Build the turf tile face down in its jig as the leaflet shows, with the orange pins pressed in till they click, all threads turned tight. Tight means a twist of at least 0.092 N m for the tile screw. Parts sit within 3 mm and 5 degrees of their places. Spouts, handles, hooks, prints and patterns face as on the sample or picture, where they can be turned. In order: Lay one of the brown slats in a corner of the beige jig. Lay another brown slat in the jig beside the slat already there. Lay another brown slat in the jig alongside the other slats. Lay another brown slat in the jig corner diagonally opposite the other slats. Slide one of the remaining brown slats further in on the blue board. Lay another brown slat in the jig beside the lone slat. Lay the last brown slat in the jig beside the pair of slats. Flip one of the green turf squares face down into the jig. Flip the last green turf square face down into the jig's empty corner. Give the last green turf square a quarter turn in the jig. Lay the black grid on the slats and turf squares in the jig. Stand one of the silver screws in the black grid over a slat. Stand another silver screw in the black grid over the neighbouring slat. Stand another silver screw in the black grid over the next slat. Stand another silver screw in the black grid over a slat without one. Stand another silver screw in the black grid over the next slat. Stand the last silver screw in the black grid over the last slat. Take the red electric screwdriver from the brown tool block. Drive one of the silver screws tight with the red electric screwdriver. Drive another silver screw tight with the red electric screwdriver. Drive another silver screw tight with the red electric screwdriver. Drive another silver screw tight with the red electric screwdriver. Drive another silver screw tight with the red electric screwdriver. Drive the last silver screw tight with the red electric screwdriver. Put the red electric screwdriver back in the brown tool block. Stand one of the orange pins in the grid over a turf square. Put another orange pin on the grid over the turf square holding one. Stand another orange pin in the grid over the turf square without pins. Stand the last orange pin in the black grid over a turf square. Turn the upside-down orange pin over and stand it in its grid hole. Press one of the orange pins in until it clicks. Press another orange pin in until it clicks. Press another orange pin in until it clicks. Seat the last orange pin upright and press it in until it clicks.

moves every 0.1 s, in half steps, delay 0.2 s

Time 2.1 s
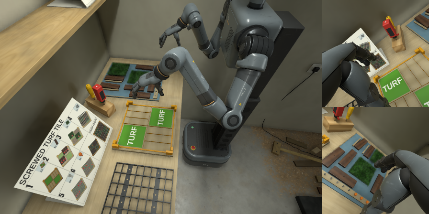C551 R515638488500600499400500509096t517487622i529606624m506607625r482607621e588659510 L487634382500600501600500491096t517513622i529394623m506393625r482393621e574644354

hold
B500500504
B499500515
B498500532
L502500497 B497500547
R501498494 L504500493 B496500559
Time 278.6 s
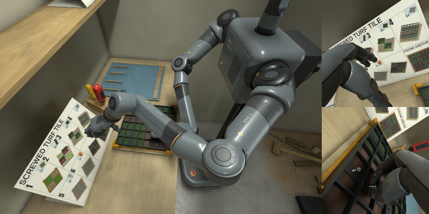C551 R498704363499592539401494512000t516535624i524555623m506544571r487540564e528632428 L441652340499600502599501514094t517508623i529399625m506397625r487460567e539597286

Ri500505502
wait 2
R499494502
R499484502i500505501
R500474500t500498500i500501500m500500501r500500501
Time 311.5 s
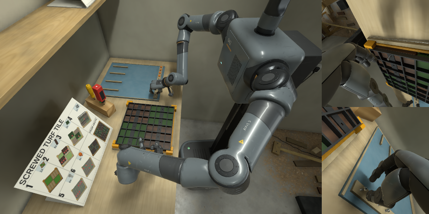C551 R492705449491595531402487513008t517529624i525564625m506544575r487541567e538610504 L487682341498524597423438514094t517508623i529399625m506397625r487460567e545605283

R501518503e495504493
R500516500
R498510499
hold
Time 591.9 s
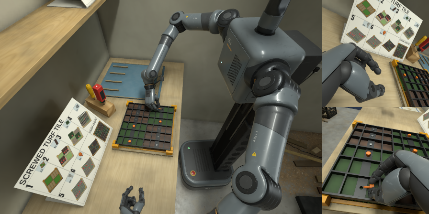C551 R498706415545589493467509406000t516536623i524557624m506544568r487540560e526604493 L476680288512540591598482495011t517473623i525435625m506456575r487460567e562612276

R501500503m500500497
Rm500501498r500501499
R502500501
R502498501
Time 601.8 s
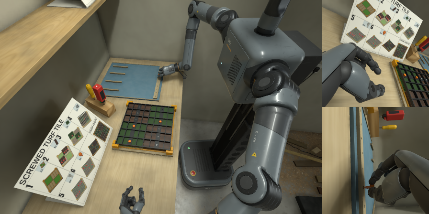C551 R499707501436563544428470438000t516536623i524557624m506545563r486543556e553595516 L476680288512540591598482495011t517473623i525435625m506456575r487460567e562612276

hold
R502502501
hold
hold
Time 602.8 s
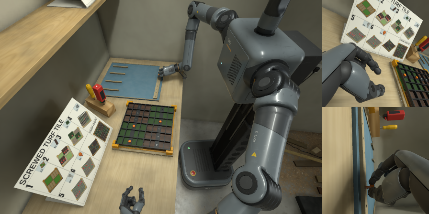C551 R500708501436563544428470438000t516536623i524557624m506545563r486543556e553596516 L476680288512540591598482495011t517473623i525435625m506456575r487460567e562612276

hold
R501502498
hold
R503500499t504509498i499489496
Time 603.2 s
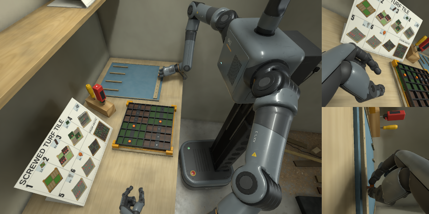C551 R500709501436563544428470438000t516536623i524557624m506545563r486543556e553597516 L476680288512540591598482495011t517473623i525435625m506456575r487460567e562612276

hold
hold
Rt500505498i500497499r500500501
Rt499502499i500501500m500500501
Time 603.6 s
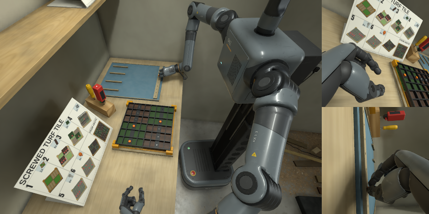C551 R500709500436563544428470438000t518540622i524552623m506545563r486543556e553597516 L476680288512540591598482495011t517473623i525435625m506456575r487460567e562612276

Rt499498500i500504501m500499504r500499503
Rt499490501i501510502m500498507r500499505
Rt499486502i501513502m500500507r500498508
Rt499487501i501511501m500500506r500498507
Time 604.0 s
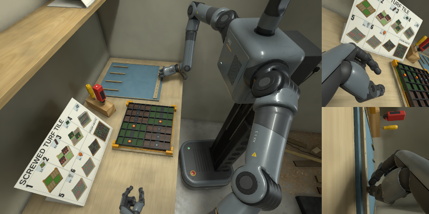C551 R500709500436563544427470438000t517540622i524555623m506544565r487542558e553597516 L476680288512540591598482495011t517473623i525435625m506456575r487460567e562612276

Rm500501506r500499505
Rt500494500m500500504
Rt501495500
Rt501495501
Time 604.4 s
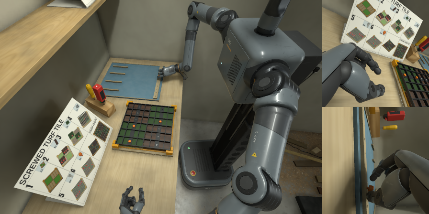C551 R500709500436563544428470438011t516528623i525567625m506544574r487540566e553597516 L476680288512540591598482495011t517473623i525435625m506456575r487460567e562612276

Rt502495501
hold
Rt502495501
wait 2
R502502501t503495501
R503494502
R504486500
R505476499t500501500
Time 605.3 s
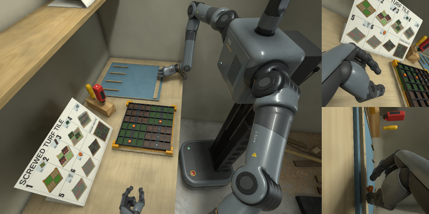C551 R500709500436563544428470438013t516526623i525567625m506544575r487540566e553597516 L476680288512540591598482495011t517473623i525435625m506456575r487460567e562612276

R506470497t498503500
R506468497e509472505
R505468499t499502500
R504474500
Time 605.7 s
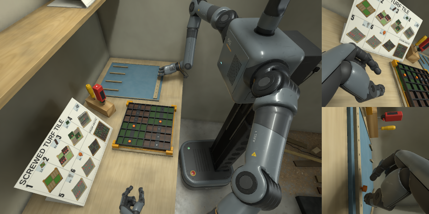C551 R501704500436563544427470438016t518523624i525567625m506544575r487540566e555592517 L476680289512540591598482495011t517473623i525435625m506456575r487460567e562612276

R504480500
R504488498
hold
hold
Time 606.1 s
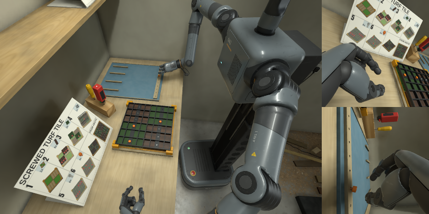C551 R502699500436563544427470438014t517525624i525567625m506544575r487540566e558587518 L476680288512540591598482495011t517473623i525435625m506456575r487460567e562612276

hold
hold
B499500500
R500500500 B491500500
B477500500
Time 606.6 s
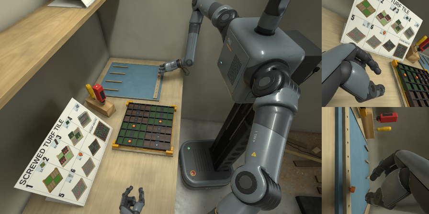C551 R503698500436563544427470438014t517525624i525567625m506544575r487540566e558587518 L476680288512540591598482495011t517473623i525435625m506456575r487460567e562612276

B462500499
B451500499
B445500499
R506496501 B447500499
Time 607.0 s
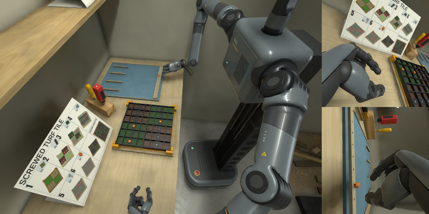C551 R513699500437563544427470438014t517525624i525567625m506544575r487540566e567587519 L486680289512540591598481495011t517473623i525435625m506456575r487460567e570612276

B455500499
B468500499
B484500499
hold
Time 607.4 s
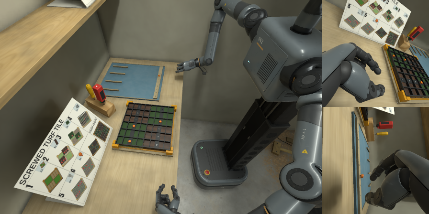C551 R535697502436562544428470438014t517525624i525567625m506544575r487540566e590587520 L508679290512540591598482495011t517473623i525435625m506456575r487460567e593612278

hold
hold
hold
hold
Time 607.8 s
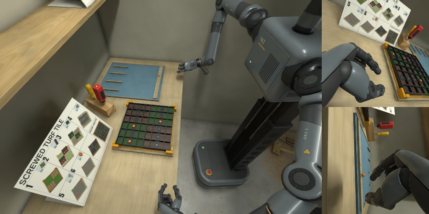C551 R538698502436563545427470438014t517525624i525567625m506544575r487540566e594587521 L510680291512540591598482495011t517473623i525435625m506456575r487460567e596612278

hold
hold
hold
hold
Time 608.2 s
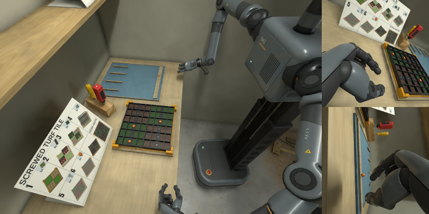C551 R538698502436563545427470438014t517525624i525567625m506544575r487540566e594587521 L511679291512540591598482495011t517473623i525435625m506456575r487460567e596612278

hold
Rt500499500i500503501m500500502
Rt500489502i501514503m500502516
Rt500475501i502526502m500515536
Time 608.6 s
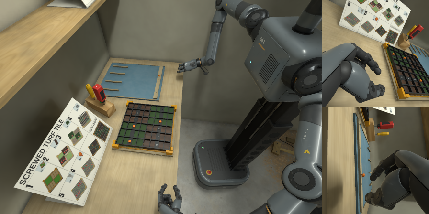C551 R538698502436563545427470438014t517525624i525567625m506544575r487540566e594587521 L511680291512540591598482495011t517473623i525435625m506456575r487460567e596612278

Rt500467499i503529499m500546546
Rt500472496i503526496m500559533
Rm500548514
Rm500526501
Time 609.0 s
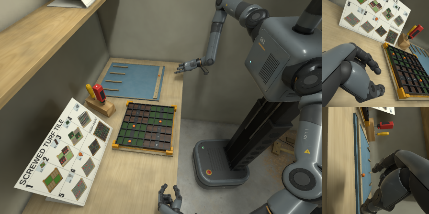C551 R538698502436563545427470438067t517498625i528595626m506569619r487540566e594587521 L511680291512540591598482495011t517473623i525435625m506456575r487460567e596612278

hold
hold
hold
hold
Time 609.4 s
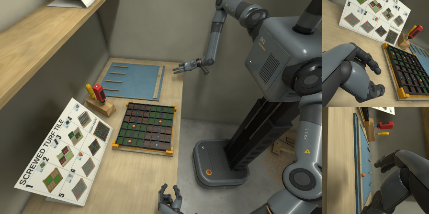C551 R538698502436563545427470438096t517487622i529606623m506607625r487540566e594587521 L511680291512540591598482495011t517473623i525435625m506456575r487460567e596612278

R500494500
R500490500
R500488500
R500488500
R500492500
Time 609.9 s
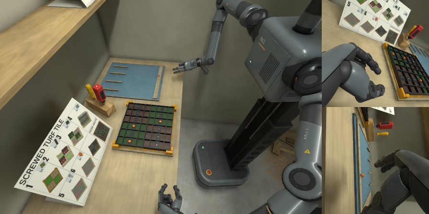C551 R538697502436563545427470438096t517487622i529606623m506607625r487540566e594586521 L511680291512540591598482495011t517473623i525435625m506456575r487460567e596612278

hold
hold
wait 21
R499498497497500501500
R493494492493498500500
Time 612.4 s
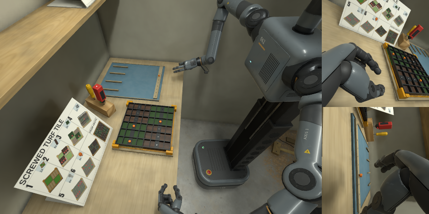C551 R538695502436563545427470438096t517487622i529606623m506607625r487540566e595584521 L511680291512540591598482495011t517473623i525435625m506456575r487460567e596612278

R486490485487494502500
R478486478480490502500
R473480471473488503500
R468472463469484501500e520490505
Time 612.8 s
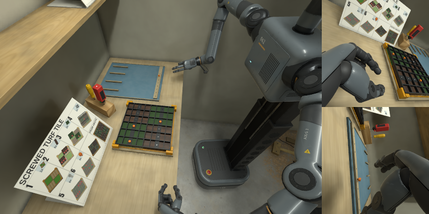C551 R536694500435565540429466439096t517487622i529606623m506607625r487540566e596584521 L511680291512540591598482495011t517473623i525435625m506456575r487460567e596612278

R467466458466480499500
R469460457464478495500
R470454455464476491500
R475454455467474485500
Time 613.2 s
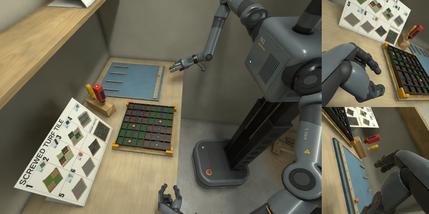C551 R530689492432571517435452440096t517487622i529606623m506607625r487540566e599581522 L511680291512540591598482495011t517473623i525435625m506456575r487460567e596612278

R481452461472474481500e529478503
R486452469476478477500e531478502
R491454479482480471500
R493454489488484468500
